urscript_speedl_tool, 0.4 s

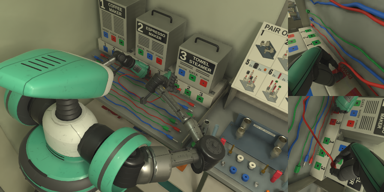R 183 816 863, 78 62 13, -26 13 96, 2, tips 16 35 125, 16 60 126, 7 45 63, -10 43 56, -22 42 51. L 44 943 1127, 39 61 69, -72 -27 64, 3, tips 17 -34 124, 16 -59 126, 7 -45 62, -10 -43 56, -22 -42 51. Base. Camera 983, 3 71 71, 100 -4 0

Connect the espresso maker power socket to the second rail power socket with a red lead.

speedl(in_tool([0.000, 0.000, 0.000, 0.00, 0.00, 0.00]), a=5) # right
rq_move(255) # right
set_thumb([0.000, 0.000, 0.000]) # right
set_index([0.000, 0.000, 0.000]) # right
set_middle([0.000, 0.000, 0.000]) # right
set_ring([0.000, 0.000, 0.000]) # right
set_little([0.000, 0.000, 0.000]) # right
speedl(in_tool([0.001, 0.001, 0.007, -0.01, -0.42, 0.01]), a=5) # left
rq_move(253) # left
set_thumb([-0.003, -0.013, -0.006]) # left
set_index([0.002, 0.011, -0.008]) # left
set_middle([0.000, 0.000, 0.000]) # left
set_ring([0.000, 0.000, 0.000]) # left
set_little([0.000, 0.000, 0.000]) # left
set_base([-0.001, 0.000, 0.001])
